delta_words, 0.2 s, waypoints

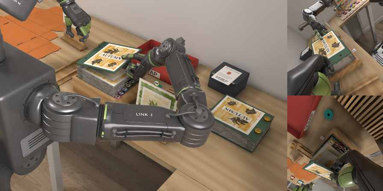R -17 678 1064, -82 7 57, 5 100 -4, 0, tips 15 40 124, 24 53 125, 7 55 124, -10 42 56, -22 42 51. L -204 690 1200, 1 100 0, -80 0 60, 18, tips 17 -24 106, 17 -69 107, 6 -44 75, -10 -40 66, -21 -39 60. Base. Camera 1632, 4 62 79, 100 -7 0

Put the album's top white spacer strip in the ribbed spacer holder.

R right 2 up 14 tipaway 1 ccw 2 tipright 2t504520492i496489495m499492496r499502499l501499501 L right 10 down 1 near 7 open 1t500500500i500499500m500500500r500500500l500501499 B500500500
